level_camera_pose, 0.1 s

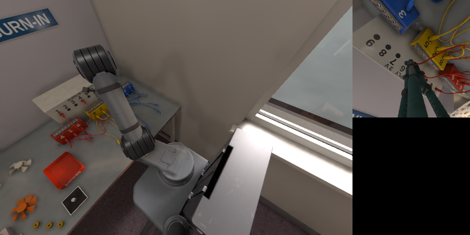R -497 572 584, -67 58 47, 47 82 -34, 14. Base. Camera 726, 0 82 58, 100 0 0
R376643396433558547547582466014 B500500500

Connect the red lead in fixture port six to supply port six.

R374643396433557547547582467000
